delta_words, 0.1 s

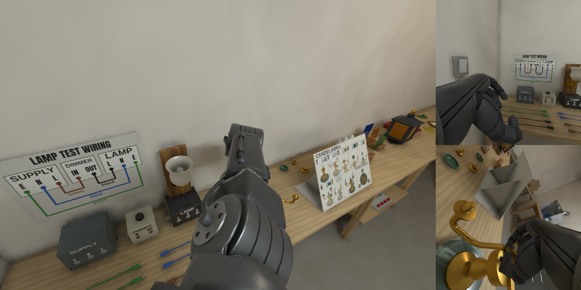R 201 620 612, 14 93 -34, 99 -12 10, 0, tips 14 31 89, 16 50 94, 6 36 53, -9 35 90, -17 33 44. L -264 486 -204, 20 60 77, 79 37 -49, 20, tips 13 -17 90, 14 -62 91, 5 -36 63, -8 -34 55, -18 -33 50. Base. Head -77 34. Camera 1605, 0 57 82, 100 0 0

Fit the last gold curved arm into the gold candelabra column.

R down 4 near 1 tipnear 1t502509494i501490495m500500500r499503502l500500500 L right 0 open 1t500500501i500500500m500499500l500500500 B500500500
